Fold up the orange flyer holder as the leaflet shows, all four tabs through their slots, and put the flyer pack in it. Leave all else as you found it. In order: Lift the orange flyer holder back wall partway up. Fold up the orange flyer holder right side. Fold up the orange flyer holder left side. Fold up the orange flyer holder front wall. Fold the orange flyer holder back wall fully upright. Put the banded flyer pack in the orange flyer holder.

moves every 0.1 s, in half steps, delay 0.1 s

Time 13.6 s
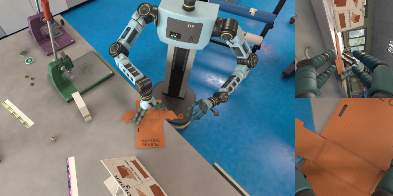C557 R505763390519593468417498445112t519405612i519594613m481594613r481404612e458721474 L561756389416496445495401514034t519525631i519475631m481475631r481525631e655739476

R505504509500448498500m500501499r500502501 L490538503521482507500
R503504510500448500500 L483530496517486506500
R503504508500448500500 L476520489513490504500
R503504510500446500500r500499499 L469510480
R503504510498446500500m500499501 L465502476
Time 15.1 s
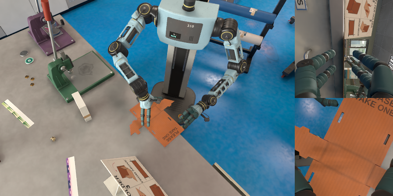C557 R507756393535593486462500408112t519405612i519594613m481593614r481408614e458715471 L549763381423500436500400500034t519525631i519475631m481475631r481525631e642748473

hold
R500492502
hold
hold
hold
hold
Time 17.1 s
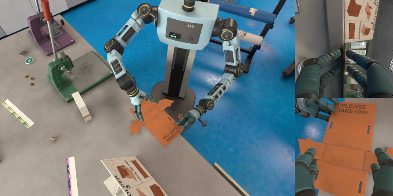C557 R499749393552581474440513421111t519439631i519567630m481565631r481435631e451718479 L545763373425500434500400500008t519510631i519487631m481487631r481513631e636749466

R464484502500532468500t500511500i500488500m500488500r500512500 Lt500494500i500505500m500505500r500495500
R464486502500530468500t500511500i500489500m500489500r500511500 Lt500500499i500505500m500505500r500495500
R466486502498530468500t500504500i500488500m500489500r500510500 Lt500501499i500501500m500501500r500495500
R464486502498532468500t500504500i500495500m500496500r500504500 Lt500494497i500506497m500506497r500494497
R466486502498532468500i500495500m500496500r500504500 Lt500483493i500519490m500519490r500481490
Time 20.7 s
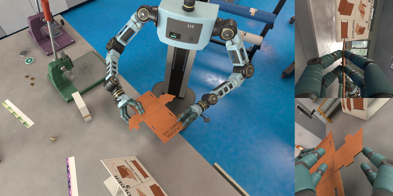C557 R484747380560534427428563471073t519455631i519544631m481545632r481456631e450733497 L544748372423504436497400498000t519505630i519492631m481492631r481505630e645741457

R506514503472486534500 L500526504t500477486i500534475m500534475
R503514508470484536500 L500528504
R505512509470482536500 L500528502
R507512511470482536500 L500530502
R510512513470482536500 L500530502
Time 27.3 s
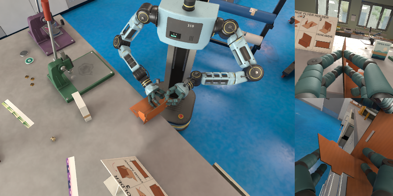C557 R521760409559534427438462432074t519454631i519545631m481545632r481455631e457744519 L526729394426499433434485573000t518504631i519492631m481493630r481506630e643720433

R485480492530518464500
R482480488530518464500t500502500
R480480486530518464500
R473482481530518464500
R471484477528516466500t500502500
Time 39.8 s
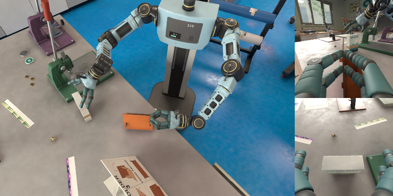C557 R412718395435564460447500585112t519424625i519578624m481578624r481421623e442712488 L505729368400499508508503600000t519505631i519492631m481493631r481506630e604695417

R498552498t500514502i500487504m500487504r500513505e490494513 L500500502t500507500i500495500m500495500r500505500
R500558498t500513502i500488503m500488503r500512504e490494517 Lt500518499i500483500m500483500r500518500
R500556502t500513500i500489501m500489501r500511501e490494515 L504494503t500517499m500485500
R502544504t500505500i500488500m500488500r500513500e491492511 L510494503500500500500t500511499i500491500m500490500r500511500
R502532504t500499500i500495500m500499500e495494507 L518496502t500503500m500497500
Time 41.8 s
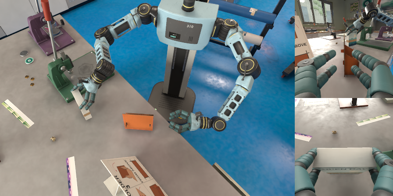C557 R414723394435565460447500585099t519444631i519559631m481559631r481443632e438705490 L530729366400500508508502600031t519523631i519477631m481477631r481523631e623691417

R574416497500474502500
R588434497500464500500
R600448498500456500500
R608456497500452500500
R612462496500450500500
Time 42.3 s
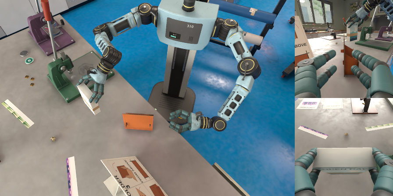C557 R429707392443564449433500574099t519444631i519559631m481559631r481443632e437699489 L530729366400500508508502600031t519523631i519477631m481477631r481523631e623691417

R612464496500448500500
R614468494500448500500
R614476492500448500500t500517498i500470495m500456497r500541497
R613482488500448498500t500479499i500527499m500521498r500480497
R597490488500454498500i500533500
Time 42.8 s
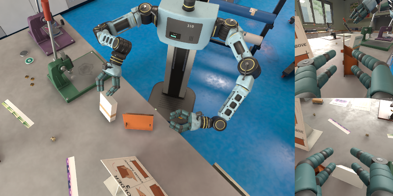C557 R452700390464564432411499547029t519473632i519518631m481520632r481478633e438698488 L530729366400500508508502600031t519523631i519477631m481477631r481523631e623691417

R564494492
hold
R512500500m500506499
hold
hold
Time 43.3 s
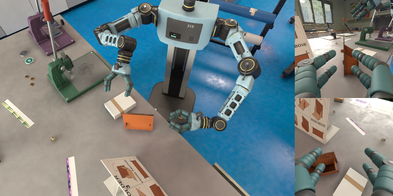C557 R464699388478564427404500528084t519449631i519550631m481550631r481450631e439698486 L530729366400500508508502600031t519523631i519477631m481477631r481523631e623691417

R503508508500504500500t499492500i500509500m500509500r500491500
R504520516500510500500t499483498i500520497m500520497r500480497
R507544527500518500500t500477494i500524494m500524494r500476494
R511564539500526500500t500482494
R514584549500534500500
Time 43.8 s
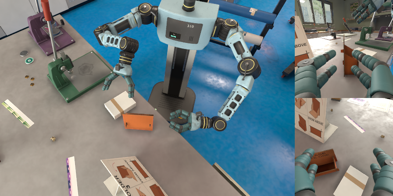C557 R465703391474564428406500534112t518430628i519569628m481569628r481431628e438699487 L530729366400500508508502600031t519523631i519477631m481477631r481523631e623691417

R515596557500540500500
R517602558500542500500
R520604560500542500500e510526497
R520604560500542500500e507506491
R518602560500542500500e506492485
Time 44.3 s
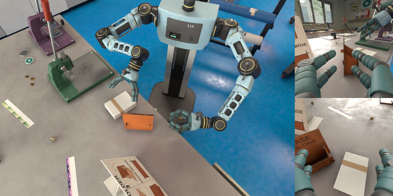C557 R468723402456564437418500558112t519424625i519575625m481575626r481425625e439706488 L530729366400500508508502600031t519523631i519477631m481477631r481523631e623691417

R515598559500542500500e509490479
R515592553500538500500e513492474
R511572543502530500500e513496476
R508552531502522500500e512498480
R504530520
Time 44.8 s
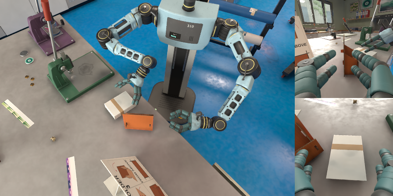C557 R470741412441564450436500576112t519424625i519575625m481575625r481425625e441705485 L530729366400500508508502600031t519523631i519477631m481477631r481523631e623691417

hold
hold
hold
hold
R502514504t500506504i500494504m500494504r500505504e501496496
R502530504t500512506i500488506m500488506r500511506e503490492
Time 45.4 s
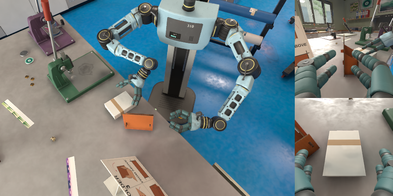C557 R471744414440564453439500579112t519424625i519575625m481575626r481425625e442705484 L530729366400500508508502600031t519523631i519477631m481477631r481523631e623691417

R502550504t500512505i500488505m500488505r500512505e504486487
R503560506t500512503i500488503m500488503r500513503e506484485
R502550504r500510501e506484485
R502532504t500506500i500494500m500494500e505488489
Rt500505500i500495500m500499501r500501501e501490494
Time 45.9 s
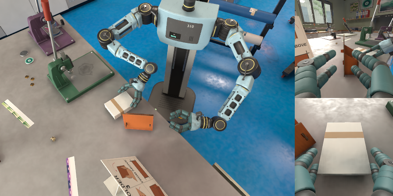C557 R471753414439564453439500579104t519440631i519560631m481563630r481439630e442702482 L530729366400500508508502600031t519523631i519477631m481477631r481523631e623691417

Rt500503501i500495502m500492503r500508503
Rt500510502i500483503m500479504r500521504
Rt500518502i500470502m500464503r500535502
Rt500524501i500461499m500454501r500545500
Rt500517500i500470498m500458501r500542500e500488496
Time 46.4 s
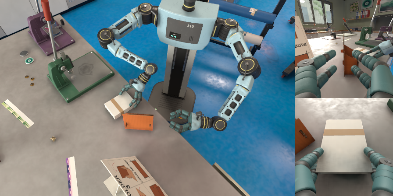C557 R472754414440565453438500579079t519453633i519548634m481560631r481440631e442701481 L530729366400500508508502600031t519523631i519477631m481477631r481523631e623691417

R498494500t500490498i500510497m500495500r500504500
R496484500t500488497i500511496m500495500r500505500e499474494
R492468497t500487497i500513496m500494500r500506500e498466496
R487450494t500495499i500507498m500492501r500509501e498452496
R482438488t500501500i500501500m500491501r500509502e492450503
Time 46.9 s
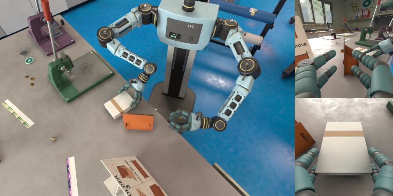C557 R471752413440564453438500579100t519441630i519557630m481560630r481439629e442698480 L530729366400500508508502600031t519523631i519477631m481477631r481523631e623691417

R476430485t500503501i500498501m500490502r500510502
R469424478r500511502
R460422471m500489502r500512502
R453424464m500488503r500513503
R447430460m500487503r500513503
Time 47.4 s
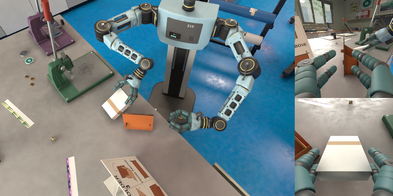C557 R465738409440565453438500579096t519444631i519556631m481560629r481440629e440689482 L530729366400500508508502600031t519523631i519477631m481477631r481523631e623691417

R440436455r500514503
R434442452m500486503r500515503
R431452448m500485503
R429462448m500484503r500516503
R431474448
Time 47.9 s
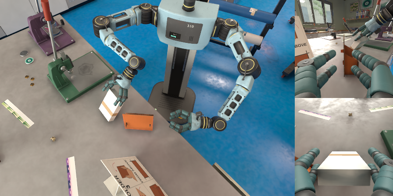C557 R452727399440565453439500579096t519444631i519556631m481559630r481441630e438684485 L530729366400500508508502600031t519523631i519477631m481477631r481523631e623691417

R434482452m500483503r500517503
R440490455
R447496460m500482504r500518504
R458500469r500519504
R469502480m500481503
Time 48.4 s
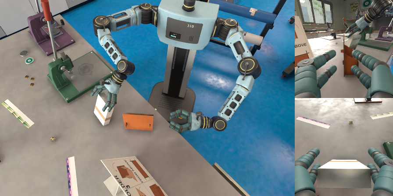C557 R440724389440565454439500579096t519444631i519556631m481559630r481441630e439684484 L530729366400500508508502600031t519523631i519477631m481477631r481523631e623691417

Rm500480503r500520503
Rm500479503r500521503
R498500500m500478503
Rr500522503
Rm500477502r500523502
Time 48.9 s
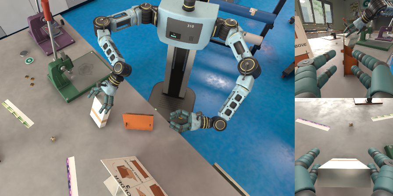C557 R437724387440565453439500579096t519444631i519556631m481559631r481441631e439684484 L530729366400500508508502600031t519523631i519477631m481477631r481523631e623691417

hold
Rm500476502r500524502
R498500502m500476502
R496498499502500498500r500525502
R489498495505500493500m500475502r500526502
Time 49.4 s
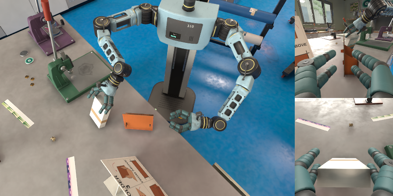C557 R437725387440565453439500579096t519444631i519556631m481558631r481441630e439684484 L530729366400500508508502600031t519523631i519477631m481477631r481523631e623691417

R482498488510500487500
R473498481514500480500m500474502r500527502
R467500476517500476500r500528502
R462502472519500473500m500473502
R460504473521500473500r500529502
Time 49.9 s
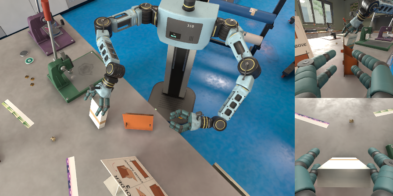C557 R432724384448575459439500579096t519444631i519556631m481558631r481441630e441683481 L530729366400500508508502600031t519523631i519477631m481477631r481523631e623691417

R460506473521500473500m500472502
R463508474519500473500r500530502
R465510474519500475500m500471502r500530502
R473510477516500480500r500531502
R482508484512500484500m500470502
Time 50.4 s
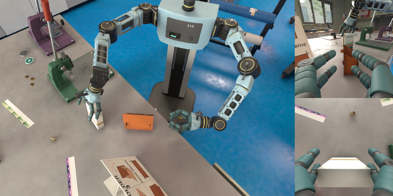C557 R425726378463588471439500579096t519444631i519556631m481559630r481442630e448683472 L530729366400500508508502600031t519523631i519477631m481477631r481523631e623691417

R491506493m500469502r500532502
hold
R500502502m500468501r500533502
hold
Rm500467501
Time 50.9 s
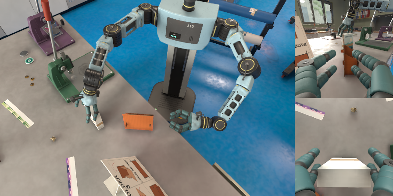C557 R423726377468591475439500579096t519444631i519556631m481559630r481442630e455683466 L530729366400500508508502600031t519523631i519477631m481477631r481523631e623691417

Rm500466501r500534501
Rt500494500i500506500m500472505r500528505
Rt500482495i500518495m500486505r500513505
Rm500489505r500510505
Rm500491505r500507504
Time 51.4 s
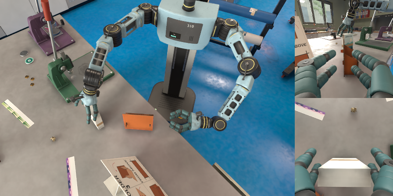C557 R423726377468591475439501579112t519433629i519565630m481561631r481442632e455683466 L530729366400500508508503600031t519523631i519477631m481477631r481523631e623691417

Rm500493504r500504503
Rm500494503r500501502
Ri500501500m500495502r500499500
Rm500497501r500497499
Rm500499500r500495498
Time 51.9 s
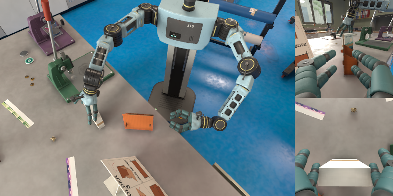C557 R423726377468591475439500579112t519426626i519574626m481564632r481438633e456683466 L530729366400500508508502600031t519523631i519477631m481477631r481523631e623691417

Rm500501499r500494497
Rm500502498r500493496
Rm500504498r500493496
Rm500506497r500494496
Rm500507497
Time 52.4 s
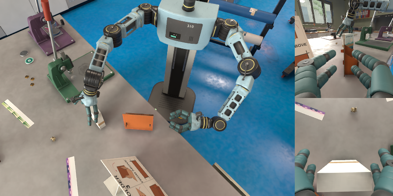C557 R423727376468591475439500579112t519426626i519574627m481567630r481430628e455683466 L530729366400500508508502600031t519523631i519477631m481477631r481523631e623691417

Rm500506497
hold
R502500504498500502500r500499500
R507500507495500507500
R512502515490500513500
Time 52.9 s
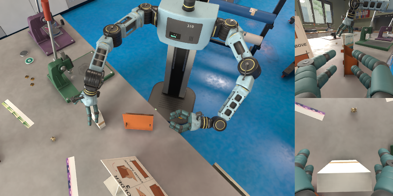C557 R423727376467591475439500579112t519426626i519574627m481574627r481426626e455683466 L530729366400500508508502600031t519523631i519477631m481477631r481523631e623691417

R521502520484500520500
R525504525479500525500
R527508525477500529500
R527512525476500531500
R525518519476500531500
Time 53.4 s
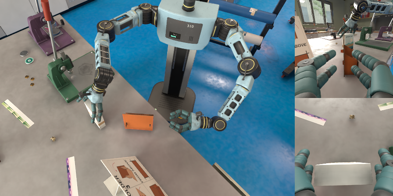C557 R426727380453581465439500579112t519426626i519574627m481574627r481426627e446684475 L530729366400500508508502600031t519523631i519477631m481477631r481523631e623691417

R520524516477500529500e483510522
R516524512481498525500e490506513
R511520509484498518500e495508505
hold
hold
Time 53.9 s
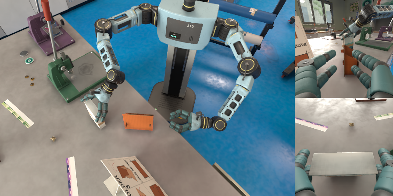C557 R429731382440566454439500579112t519426626i519574627m481574627r481426627e441685480 L530729366400500508508502600031t519523631i519477631m481477631r481523631e623691417

hold
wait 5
R500498504
hold
hold
hold
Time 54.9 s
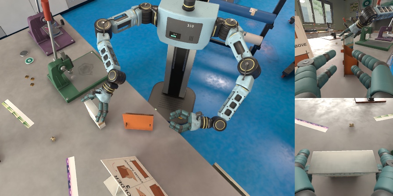C557 R429732382440564453439500579112t519426626i519574627m481574627r481426627e441686481 L530729366400500508508502600031t519523631i519477631m481477631r481523631e623691417

R507498505t500511505i500487505m500488505r500512505
R511498509500498500500
R513498510t500510504m500489504r500511504
R511500511t500511501i500489501m500489501r500511501
R507500507500498500500t500501500i500499500m500487500r500510500
Rt500510503i500484504m500485504r500515504
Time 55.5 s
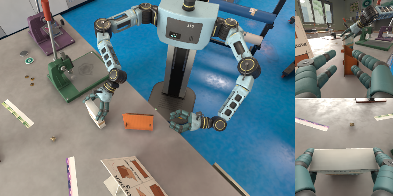C557 R431732383440564453438500579110t519437631i519563631m481562631r481437631e440686482 L530729366400500508508502600031t519523631i519477631m481477631r481523631e623691417

Rt500520505i500466505m500470505r500531505
Rt500532504i500451501m500456502r500545502
Rm500456501
R500500502i500454500
R500496504m500456500
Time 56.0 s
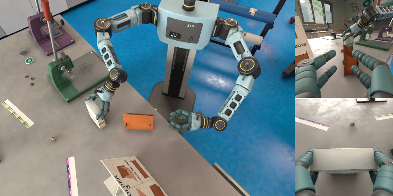C557 R432732383440565452438500578104t519440631i519560631m481559632r481441632e440686482 L530729366400500508508502600031t519523631i519477631m481477631r481523631e623691417

R500488504
R500472504
R500456502
R502450502
R504450503
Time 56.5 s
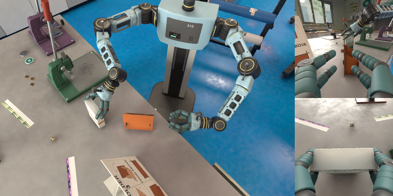C557 R431729383440565452438500578104t519440631i519560631m481559632r481441632e440685482 L530729366400500508508502600031t519523631i519477631m481477631r481523631e623691417

R502464504
hold
hold
hold
hold
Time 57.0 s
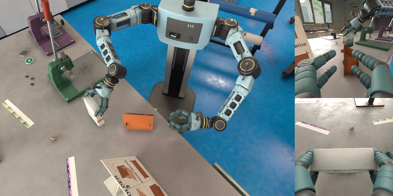C557 R431723383440565452438500578104t519440631i519560631m481559632r481441632e440683483 L530729366400500508508502600031t519523631i519477631m481477631r481523631e623691417

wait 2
R508488503
R512478502
R525460503500494500500
R535444504500486500500
R547430506500476500500
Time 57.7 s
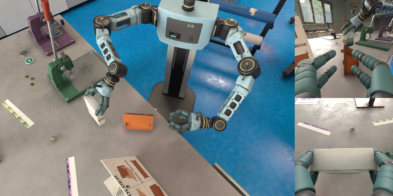C557 R433720383441565451436500577104t519440631i519560631m481559632r481441632e440682483 L530729366400500508508502600031t519523631i519477631m481477631r481523631e623691417

R558426513502466500500
R569428520502458500500
R578434525502454500500
R584442528502452498500
R590450525504450498500
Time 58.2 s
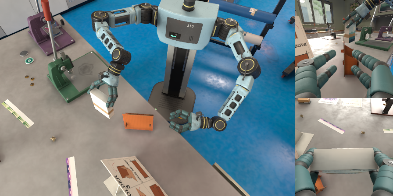C557 R446707385455565439419499559104t519440631i519560631m481559632r481441632e438678487 L530729366400500508508502600031t519523631i519477631m481477631r481523631e623691417

R595462516504448498500
R596472508504448498500e501488506
R600482498502450498500
R603490489502452498500
R604496481502458498500
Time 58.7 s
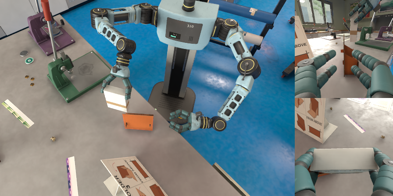C557 R465701387479567429404500528104t519440631i519560631m481559632r481441632e437675491 L530729366400500508508502600031t519523631i519477631m481477631r481523631e623691417

R602502477502466500500
R596504474502478500500
R585504473500488500500
R566504478
R546502484
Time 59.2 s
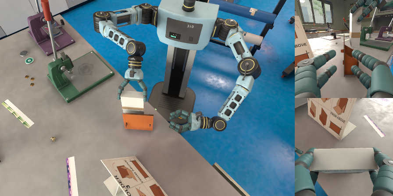C557 R484702381492568427401500510104t519440631i519560631m481559632r481441632e441675483 L530729366400500508508502600031t519523631i519477631m481477631r481523631e623691417

R527500493
hold
R504498501
hold
hold
R502502500
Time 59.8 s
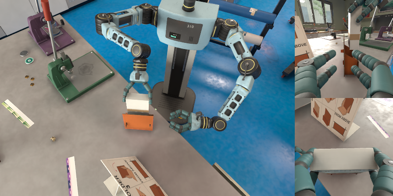C557 R488703379493568427400500510104t519440631i519560631m481559632r481441632e444674479 L530729366400500508508502600031t519523631i519477631m481477631r481523631e623691417

R503508496
R503522492498498500500
R505536491
R503550494t499529503i501453500m501456500r501543500
R504562498e501518494
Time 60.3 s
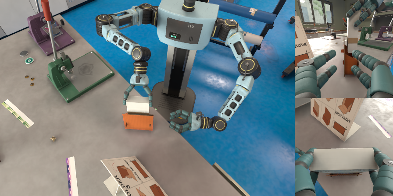C557 R489707377493568427400500509104t519440631i519560631m481559632r481441632e445676478 L530729366400500508508502600031t519523631i519477631m481477631r481523631e623691417

R502568502
R500574504
R501576506
R500574504
R500564504
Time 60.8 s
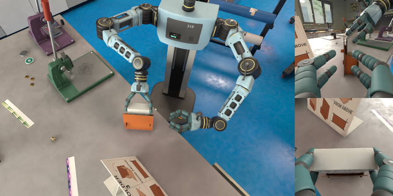C557 R489722377493568427400500509104t519440631i519560631m481559632r481441632e444681477 L530729366400500508508502600031t519523631i519477631m481477631r481523631e623691417

R500552504
R500534504
R501522506
hold
R500504504
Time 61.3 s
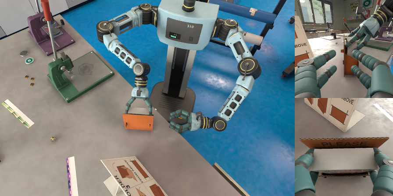C557 R489731377494567426400500509104t519440631i519560631m481559632r481441632e444685477 L530729366400500508508502600031t519523631i519477631m481477631r481523631e623691417

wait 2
Rt499522504i501464503m501467503r501532503
Rt500507502i500488503m500489503r500511503
Rt500499500i500501500m500501500r500499500
Rt500497500i500503500m500503500r500497500
Rt500496500i500504500m500504500r500496500
Rt500485493i500514493m500515493r500484493
